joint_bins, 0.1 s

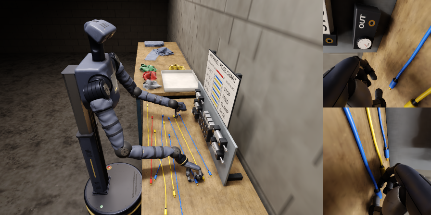R joints 17 20 -23 65 -28 -45 17, 593 -381 1, 11 -67 -73, 99 16 0, 8, tips 17 31 106, 18 64 108, 6 43 74, -10 40 66, -22 39 59. L joints 26 14 -32 67 -28 -71 28, 601 312 51, -8 64 -77, -99 -13 0, 10, tips 18 -29 107, 17 -65 108, 6 -44 74, -10 -40 66, -21 -39 60. Torso joints 824. Base. Camera 320 -1067 989, 7 84 -54, 100 -7 1

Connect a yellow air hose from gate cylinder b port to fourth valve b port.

128 128 128 128 128 128 128 6 128 128 128 128 126 128 128 128 128 128 128 128 128 128 128 128 128 128 128 128 128 128 28 128 128 128 128 128 128 128 128 128 128 128 128 128 128 128 128 128 128 128
